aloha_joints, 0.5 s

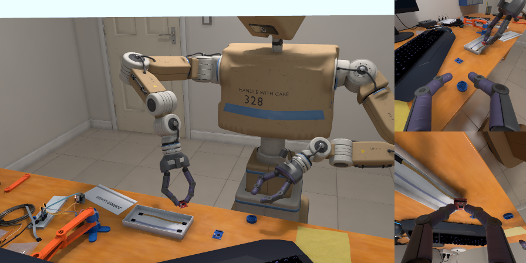R joints 108 39 -120 105 -45 -3 21, 469 -211 63, 29 27 -92, -68 73 0, 16, tips 0 -17 146, 0 16 146. L joints 41 37 -77 125 3 -46 140, 409 20 86, 64 -64 -42, -71 -71 0, 30, tips 0 23 146, 0 -23 147. Torso joints 398. Camera 1277 152 672, -86 -32 -40, -34 94 -4
[0.724, 0.646, -1.350, 2.183, 0.044, -0.810, 2.452, 0.24, 0.000, 0.023, 0.146, 0.000, -0.023, 0.147, 1.885, 0.685, -2.096, 1.838, -0.789, -0.052, 0.375, 0.13, 0.000, -0.017, 0.146, 0.000, 0.016, 0.146, 0.398]

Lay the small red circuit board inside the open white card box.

[0.724, 0.646, -1.350, 2.184, 0.044, -0.811, 2.452, 0.24, 0.000, 0.024, 0.147, 0.000, -0.023, 0.147, 1.869, 0.670, -2.172, 1.496, -0.724, 0.325, -0.201, 0.02, 0.000, -0.012, 0.144, 0.000, 0.007, 0.143, 0.398]
